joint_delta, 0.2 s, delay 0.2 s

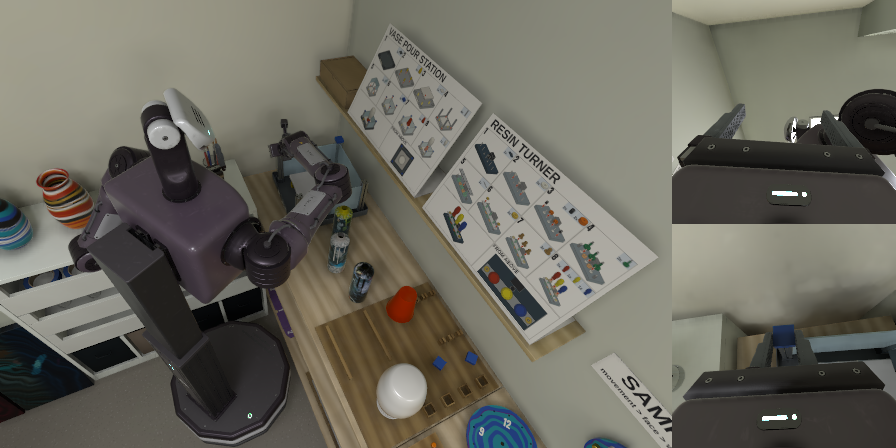R joints 89 -3 -108 62 -27 -2 -78, 616 219 180, 40 61 -69, 84 -55 1, 30. L joints -43 13 -13 135 8 90 99, 228 184 429, 0 0 100, -95 32 0, 110. Torso joints 826. Base. Camera -255 -559 1174, 55 30 -78, 58 -81 9

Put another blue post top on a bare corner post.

R505498502502488501503470 L497502499504500500498500 B500500500
